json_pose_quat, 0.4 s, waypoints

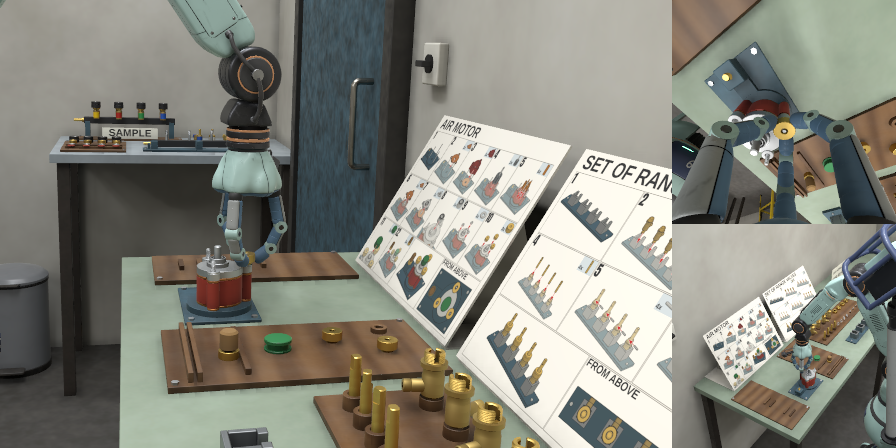R 400 28 74, 0 0 -100, 47 -88 0, 18, tips 0 -17 146, 17 7 146, -13 11 146. Base. Camera 225 -1052 364, 27 94 -22, 96 -26 4
{"arm": {"position": [0.400, 0.028, 0.074], "rotation": [0.000, 0.971, 0.241, 0.000], "gripper": 0.018, "thumb": [0.000, -0.017, 0.146], "index": [0.017, 0.007, 0.146], "middle": [-0.013, 0.011, 0.146]}, "base": [0.000, 0.000, 0.000]}

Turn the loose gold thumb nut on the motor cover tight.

{"arm": {"rotation": [0.000, 0.999, 0.039, 0.000], "gripper": 0.022, "thumb": [0.000, 0.012, 0.128], "index": [-0.020, -0.009, 0.117], "middle": [0.018, -0.013, 0.117]}}
